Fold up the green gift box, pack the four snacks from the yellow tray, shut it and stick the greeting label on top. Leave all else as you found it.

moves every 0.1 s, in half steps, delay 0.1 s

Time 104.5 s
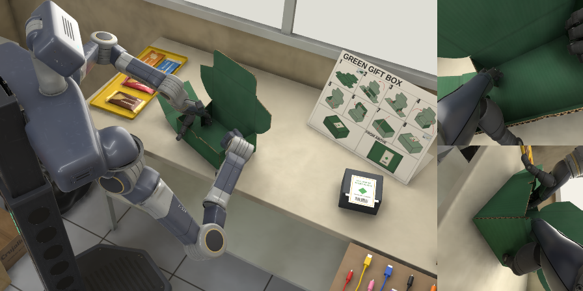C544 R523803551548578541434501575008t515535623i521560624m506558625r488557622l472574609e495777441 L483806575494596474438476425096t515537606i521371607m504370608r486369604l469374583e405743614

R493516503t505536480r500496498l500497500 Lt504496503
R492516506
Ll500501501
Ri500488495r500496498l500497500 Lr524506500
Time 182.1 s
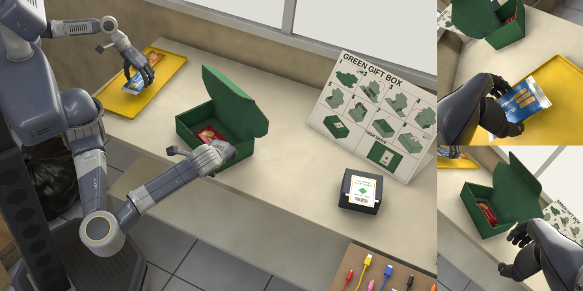C544 R502772506506598520531479593046t515516624i521578625m504578625r487578621l472580609e435746425 L425799642500600500411500545067t515493624i521410625m504410625r487410621l473417611e327747646

L507412492500496500500e507454515
L526404479500486500500e517444518
L544420462500476500500e531444519
L553448438500470500500e543450518
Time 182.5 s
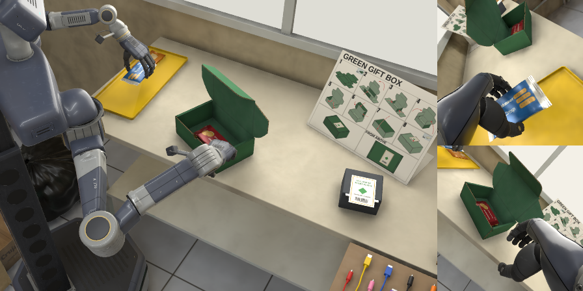C544 R502772506506598520531479593046t515516624i521578625m504578625r487578621l472580609e435746425 L429783639500600500408500538067t515493624i521410625m504410625r487410621l473417611e331736650

L554474420500468500500e551450516
L555490413499466498500
L557496414499466498500
L563502416499468498500
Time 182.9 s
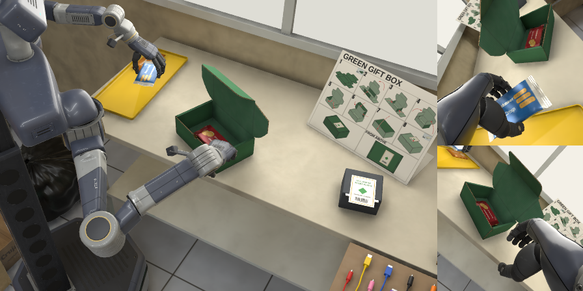C544 R502772506506598520531479593046t515516624i521578625m504578625r487578621l472580609e435746425 L442778623499600500401499515067t515493624i521410625m504410625r487410621l473417611e345726653

L569502420499468498500e613480497
L571504424500468500500e622484484
L573504429500470500500e627490470
L576504430500470500500e621500462
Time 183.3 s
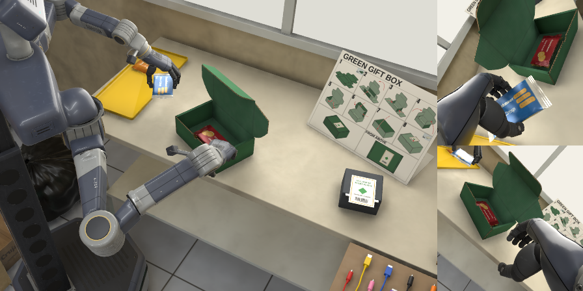C544 R502773506506598520531479593046t515516624i521578625m504578625r487578621l472580609e435746425 L458779606499600500400499492067t515493624i521410625m504410625r487410621l473417611e371723650

L576500430499470498500e621496447
L573506429499470498500
L576504430501470497500
L574504431502470499500e600502417
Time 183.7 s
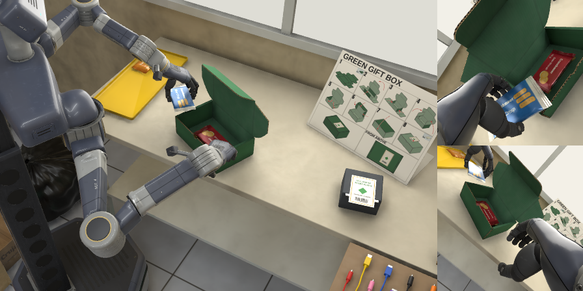C544 R502772506506598520531479593046t515516624i521578625m504578625r487578621l472580609e435746425 L475780591500600500405500470067t515493624i521410625m504410625r487410621l473416611e397724637

L574504431500470500500e592500407
L577504432499470498500e580506402
L573510434499472498500e571510395
L557530447502478499500
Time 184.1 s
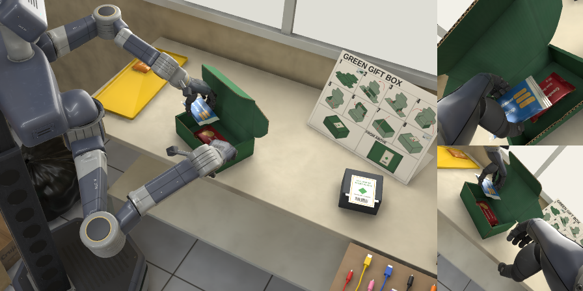C544 R502772506506598520531479593046t515516624i521578625m504578625r487578621l472580609e435746425 L493782576500600500414499449067t515493624i521410625m504410625r487410621l473416611e415724616

L541554466502484499500
L522576486499492498500
L506582499
L500566504t499485499r501503500l499498499e500532491
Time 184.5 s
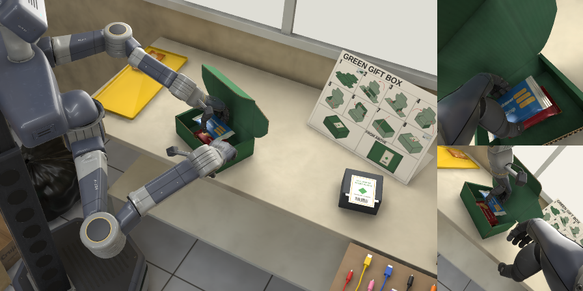C544 R502772506506598520531479593046t515516624i521578625m504578625r487578621l472580609e435746425 L501795569499600500420499440067t515493624i521410625m504410625r487410621l473416611e420733605

L499540503
L498518501
L496504500
hold
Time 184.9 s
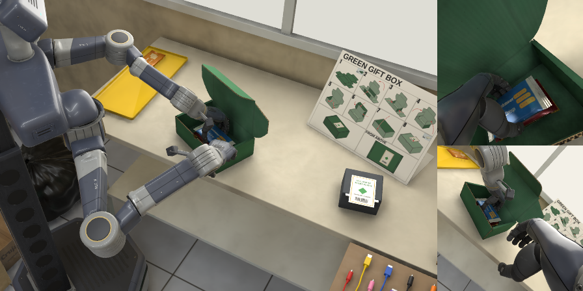C544 R502772506506598520531479593046t515516624i521578625m504578625r487578621l472580609e435746425 L501803569500600500419500441067t515493624i521411625m504410625r488410621l473418611e420736604

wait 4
L496498502
hold
hold
hold
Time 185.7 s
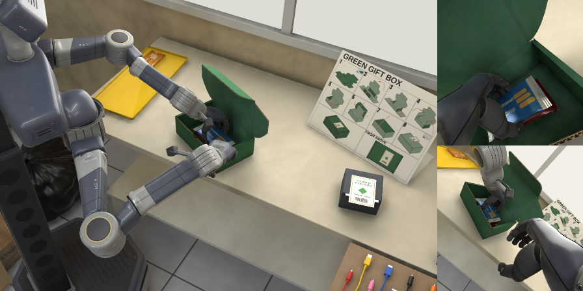C544 R502772506506598520531479593046t515516624i521578625m504578625r487578621l472580609e435746425 L501803570500600500419500441067t515493624i521411625m504410625r488410621l473418611e420735605

Lt500492500i500504500m500503500r500501500l500498499
Lt499500500i500501500m500501500r500501500l500500501
Lt500501500i500498500m500498500r500498500l500498500
Lt500502500i500497500m500497500r500497500l499496499
Lt500503500i500496500m500496500r500495500l500496499
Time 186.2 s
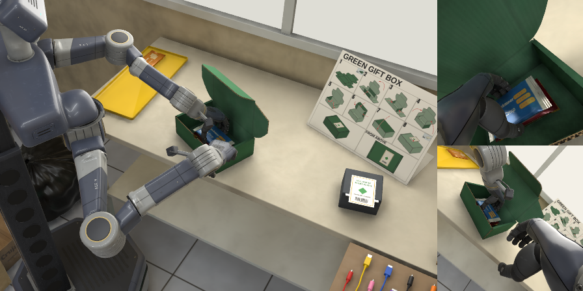C544 R502772506506598520531479593046t515516624i521578625m504578625r487578621l472580609e435746425 L501803570500600500419500441071t515495624i521408625m504408625r488409621l473416611e420735605

Lt500507500i500495500m500495500r500495500l500494498
L498498501i500498500m500498500r500497500l500492498
Ll499492497
Lt500501500l499494498
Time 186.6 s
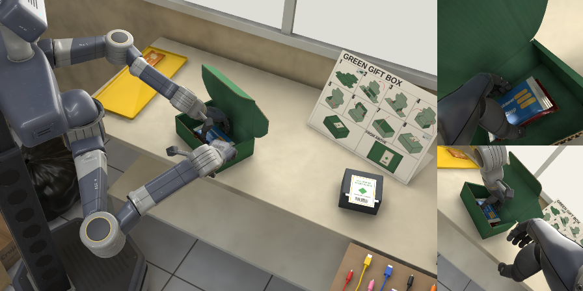C544 R502772506506598520531479593046t515516624i521578625m504578625r487578621l472580609e435746425 L501802570500600500419500441081t515501624i521405625m504405625r488405622l473408608e420735605

hold
L497490499
L497476499l500498499
L496452500
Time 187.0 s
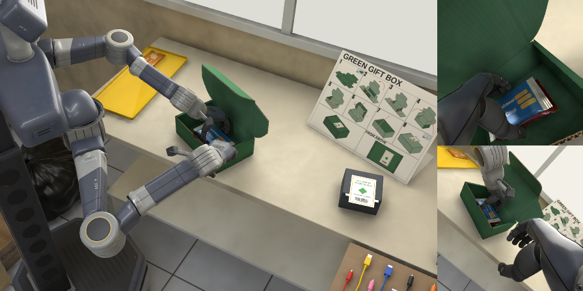C544 R502772506506598520531479593046t515516624i521578625m504578625r487578621l472580609e435746425 L501800570500600500419500441081t515502624i521405625m504405625r488405622l472405607e420734605

L494430501e503464505
L488420508500502500500e497456517
L477424522500506500500e486460537
L462444542500512500500e471474562
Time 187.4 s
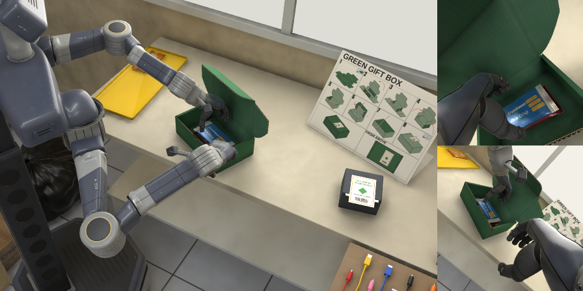C544 R502772506506598520531479593046t515516624i521578625m504578625r487578621l472580609e435746425 L499785571500600500418500442081t515502624i521405625m504405625r488405622l473406607e418726610

L448470564500516500500e454486583
L438488577500520500500e438494595
L436494580500522500500e431492589
L438494577498522501500e425492581
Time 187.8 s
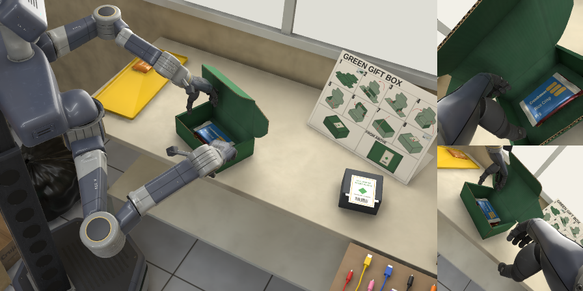C544 R502772506506598520531479593046t515516624i521578625m504578625r487578621l472580609e435746425 L486780587501600500411501455081t515502624i521405625m504405625r488405622l473406607e405723629

L438494577499520503500
L437494578501520502500
L437494579500522500500e405498561
L439494579500522500500
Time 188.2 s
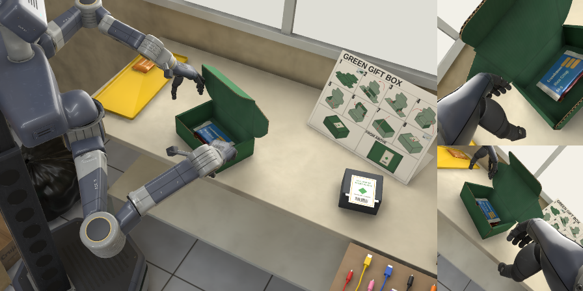C544 R502772506506598520531479593046t515516624i521578625m504578625r487578621l472580609e435746425 L473779604500600500405500470081t515502624i521405625m504405625r488405622l473406607e385723645

L439494579500520500500
L440494580498520501500e401508534
L444494583498522501500
L446496584500524500500
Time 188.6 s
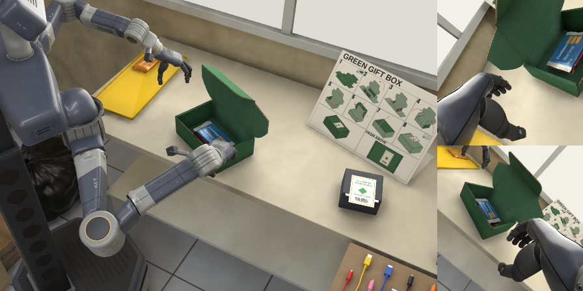C544 R502772506506598520531479593046t515516624i521578625m504578625r487578621l472580609e434745425 L460778621500600500401500485081t515502624i521405625m504405625r488405622l473406607e363724652

L449498585500524500500e419512511
L452496588500522500500e429514504
L456498591500524500500e443524500
L458498592500524500500e453528498
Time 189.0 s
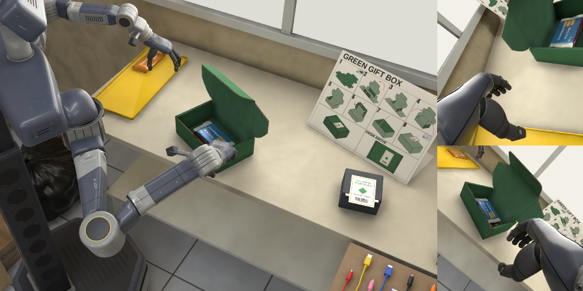C544 R502772506506598520531479593046t515516624i521578625m504578625r487578621l472580609e435746425 L450778640500600500400500503081t515502624i521405625m504405625r488405622l473406607e346728653

L460500591501524502500e470530496
L463498592503526501500e483524497
L463500592502526499500e495520498
L462504590500526500500e504518498
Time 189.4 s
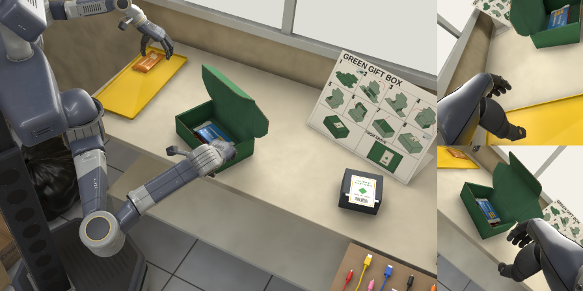C544 R502772506506598520531479593046t515516624i521578625m504578625r487578621l472580609e435746425 L442778660500600500402500521081t515502624i521405625m504405625r488405622l473406607e341734652

L464510589500526500500e517516499
L465520587503524501500e527512501
L466534584503524501500e538514500
L470548578500524500500e550514499
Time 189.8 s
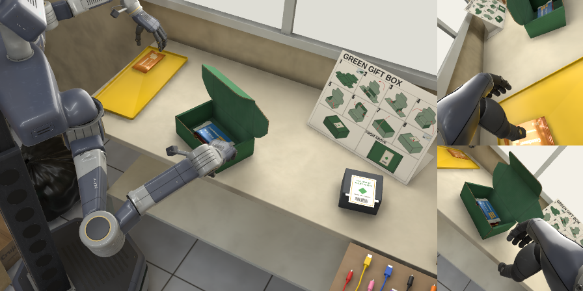C544 R502772506506598520531479593046t515516624i521578625m504578625r487578621l472580609e435746425 L434782679500600500408500539081t515502624i521405625m504405625r488405622l473406607e346737652

L471560571500522500500e558512497
L477552550503516501500
L488526523
hold
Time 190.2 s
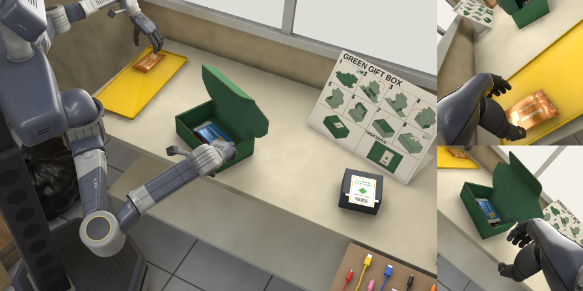C544 R502772506506598520531479593046t515516624i521578625m504578625r487578621l472580609e435746425 L430792690500600500413500550081t515502624i521405625m504405625r488405622l473406607e355739652

hold
L497498499500500500500
hold
hold
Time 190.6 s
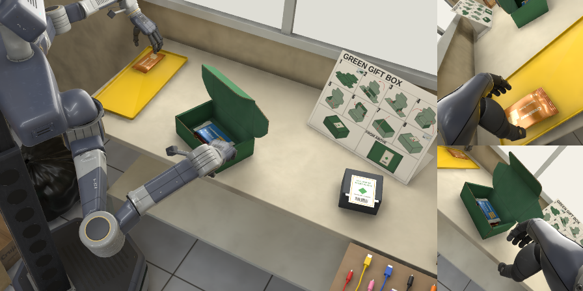C544 R502772506506598520531479593046t515516624i521578625m504578625r487578621l472580609e435746425 L430792690500600500413500550081t515502624i521405625m504405625r488405622l473406607e356739652

L505524497
L509550496
L505560496
L501554497
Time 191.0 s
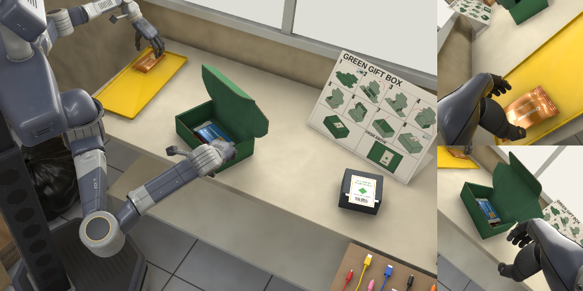C544 R502772506506598520531479593046t515516624i521578625m504578625r487578621l472580609e435746425 L431801690500600500413500550081t515502624i521405625m504405625r488405622l473406607e358744651

L499540498
L497524499
L497518499
L499516498
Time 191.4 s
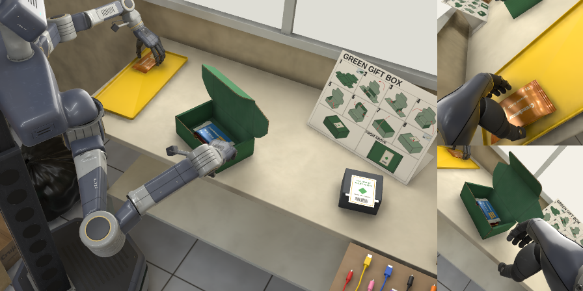C544 R502772506506598520531479593046t515516624i521578625m504578625r487578621l472580609e435746425 L431808690500600500413500550081t515502624i521405625m504405625r488405622l473406607e360747650

L499510498
hold
hold
Lt500494500i500505500m500505500r500505500l500506502
hold
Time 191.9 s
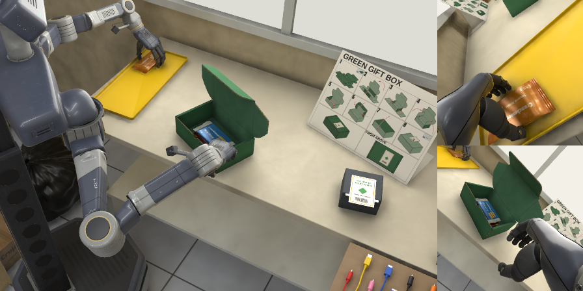C544 R502772506506598520531479593046t515516624i521578625m504578625r487578621l472580609e435746425 L431809690500600500413500550081t515502624i521406625m504405625r488405622l473406608e360747649

Li500505500m500505500r500505500l500506501
Lt500495500i500505500m500505500r500505500l499501499
Lt500495500i500505500m500505500r500505500l499499499
Lt500499500i500499500m500505500r500505500l499498498
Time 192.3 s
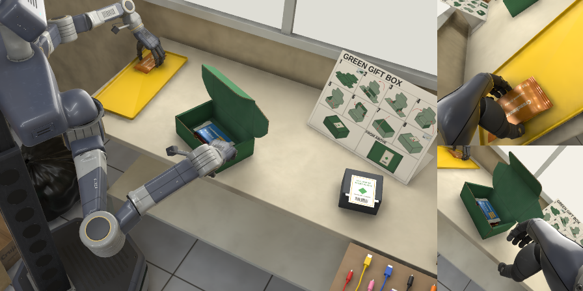C544 R502772506506598520531479593046t515516624i521578625m504578625r487578621l472580609e435746425 L431809690500600500413500550070t515496624i521411625m504411625r488412621l473417611e360747649

Lt500499500i500501500m500500501r499500500
Lt500492500i500503500m500501500r500501500
Lt500486500i500507500m500502500
Lt500482500i500508500m500504500
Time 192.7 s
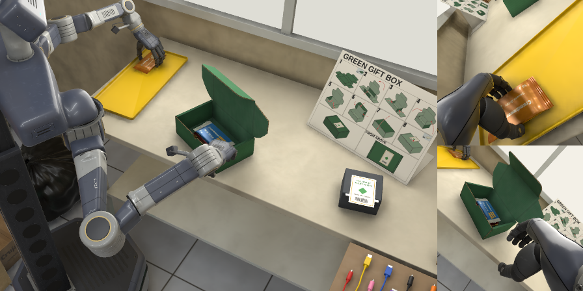C544 R502772506506598520531479593046t515516624i521578625m504578625r487578621l472580609e435746425 L431809690500600500413500550068t515495624i521412625m504412625r487412621l472415609e360747649

L497496499t500484500r500502500
L496486500t500484500i500509500m500505500l500501500
L495466503e492480506
L495442503t500484499e486468508
L496444500
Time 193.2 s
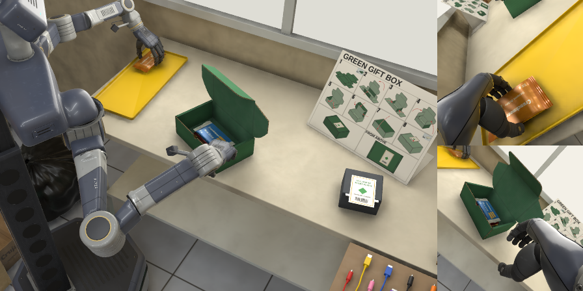C544 R502772506506598520531479593046t515516624i521578625m504578625r487578621l472580609e435746425 L430805690500600500413500549067t515494625i521412625m504412625r487412621l472416609e358744651

L497472497
L497494499
hold
hold
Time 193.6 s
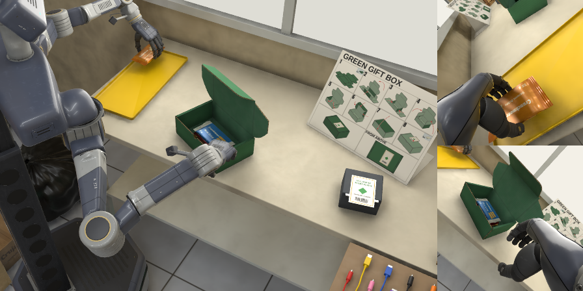C544 R502772506506598520531479593046t515516624i521578625m504578625r487578621l472580609e435746425 L430799690500600500413500549067t515494624i521412625m504412625r487412621l472416609e357742651

L499498498
hold
L500498496
hold
hold
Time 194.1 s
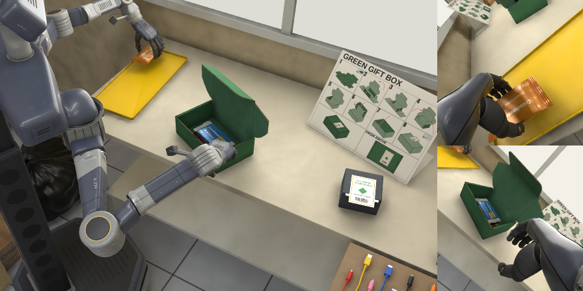C544 R502772506506598520531479593046t515516624i521578625m504578625r487578621l472580609e434746425 L430799690500600500413500549067t515494624i521412625m504412625r487412621l472416609e357742651

hold
L499456494500498500500
L502414486500496500500
L511406466502490499500e462464509
L520424442500482500500e454472506
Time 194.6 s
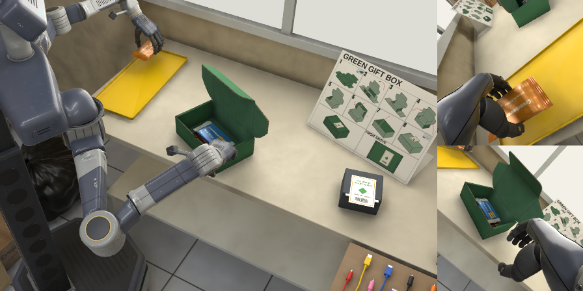C544 R502772506506598520531479593046t515516624i521578625m504578625r487578621l472580609e434746425 L431788688500600500412500547067t515494624i521412625m504412625r487412621l472416609e352737652

L526450422500478500500e455484503
L532470411500474500500e462496500
L535484403497474499500e471498498
L535492403497474499500e482490499
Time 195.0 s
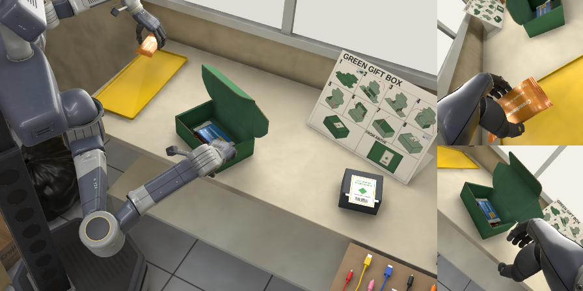C544 R502772506506598520531479593046t515516624i521578625m504578625r487578621l472580609e435746425 L438778671499600501405499531067t515494624i521412625m504412625r487412621l472416609e343735652

L535496403499474498500e496482502
L535498403499474498500t499484499i499510500r501503500e503474503
L535500403500474500500
L535498405500474500500
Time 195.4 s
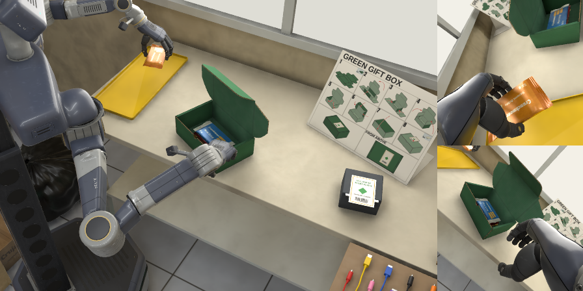C544 R502772506506598520531479593046t515516624i521578625m504578625r487578621l472580609e435746425 L446778650500600500401500512067t515494624i521412625m504412625r488412621l472416609e344729653

L538498406499476498500
L541500407497476499500e565472499
L546500408497474499500e581470494
L549502409500474500500e587474489
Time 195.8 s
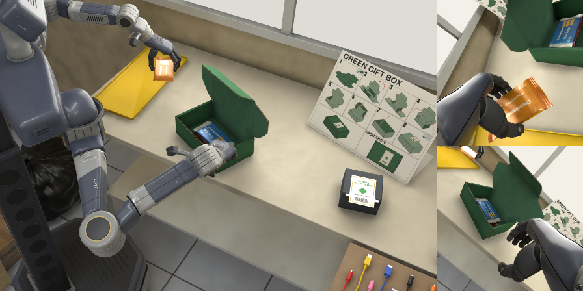C544 R502772506506598520531479593046t515516624i521578625m504578625r487578621l472580609e435746425 L455778629500600500400500494067t514494624i521412625m504412625r488412621l472416609e357723653

L550504411500476500500
L555502413499478498500
L556500417499478498500
L557504419500476500500e606498453
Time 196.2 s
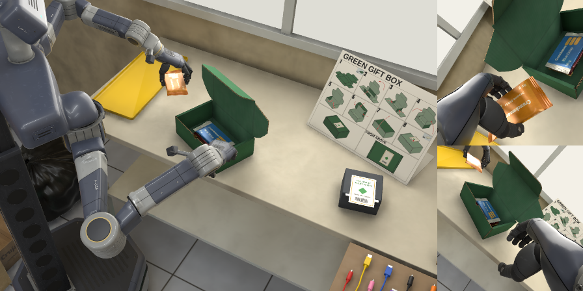C544 R502772506506598520531479593046t515516624i521578625m504578625r487578621l472580609e435746425 L468779610500600500403500477067t514494624i521412625m504412625r488412621l472416609e379721647

L560504420500476500500e604496444
L559506418500478500500e601498432
L557506419500478500500e593504424
L560502420501478497500e587508416
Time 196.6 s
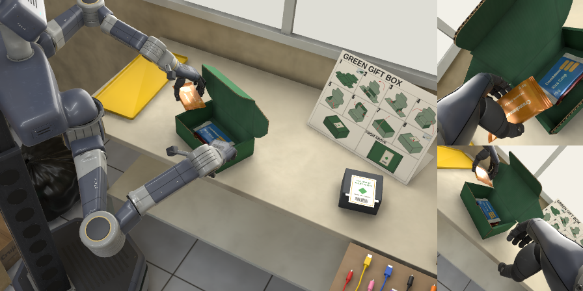C544 R502772506506598520531479593046t515516624i521578625m504578625r487578621l472580609e434746425 L481780593499600500408499460067t514494624i521412625m504412625r488412621l472416609e401721633

L560502420501480497500e579506409
L558506421499480498500e570510404
L553518427499480498500e561516402
L545536440500484500500
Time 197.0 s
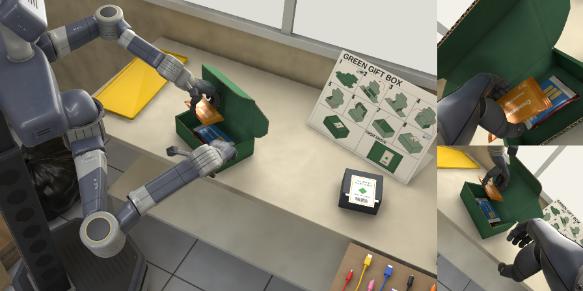C544 R502772506506598520531479593046t515516624i521578625m504578625r487578621l472580609e434746425 L495782575500600500416500446067t514494624i521412625m504412625r488412621l472416609e417723613

L527560468500490500500
L510574493
L502562504
L499538503e501516493
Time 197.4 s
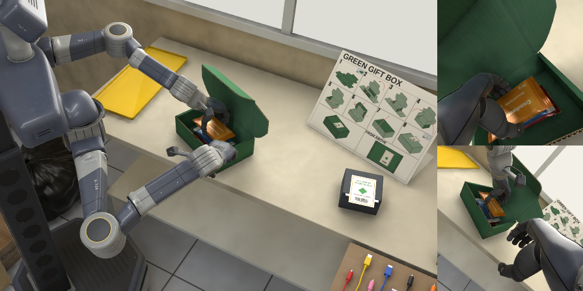C544 R502772506506598520531479593046t515516624i521578625m504578625r487578621l472580609e435746425 L501796569499600500420499440067t514494624i521412625m504412625r488412621l472416609e420732605

L496516500
L496504500
hold
hold
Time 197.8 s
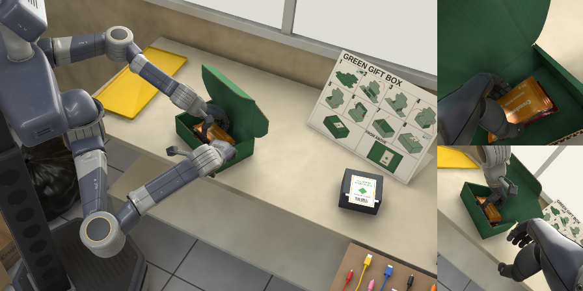C544 R502772506506598520531479593046t515516624i521578625m504578625r487578621l472580609e434746425 L501799569500600500420500441067t514494624i521412625m504412625r488412621l472416609e420732604

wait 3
L496498502
hold
Lt501484499i500509500r499502500
hold
hold
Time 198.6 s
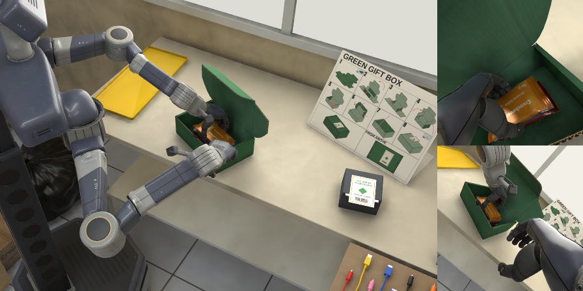C544 R502772506506598520531479593046t515516624i521578625m504578625r487578621l472580609e435746425 L501799570500600500420500441067t515494624i521412625m504412625r487412622l472416609e420732605

Lt500492500i500505500m500503500r500501500
Lt499500500i499500500m501500500r501500500
Lt500501500i500498500m500498500r501498500l500498500
Lt500502500i500497500m500497500r500497500l500497500
Lr500497500l500497500
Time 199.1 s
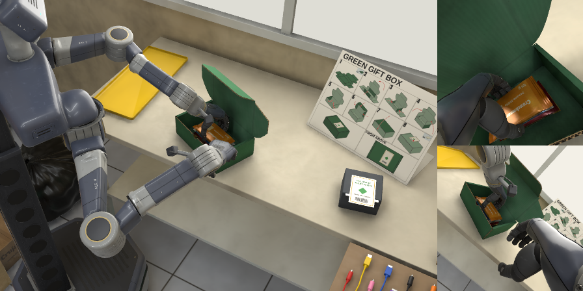C544 R502772506506598520531479593046t515516624i521578625m504578625r487578621l472580609e435746425 L501799570500600500420500441071t515496624i520410625m504410625r488411622l472414609e420732605

hold
L496490502t500501500l501497500
L496476502l501497500
L496456500
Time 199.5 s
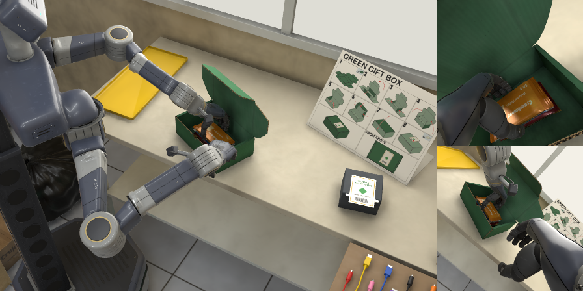C544 R502772506506598520531479593046t515516624i521578625m504578625r487578621l472580609e435746425 L501797570500600500420500441073t515498624i520409625m504409625r488409622l473409609e420731605

L495436498l500498499
L484426503503504497500e494460520
L466432511507508490500t500499500e482458541
L448448522509514485500l499497499e470464560
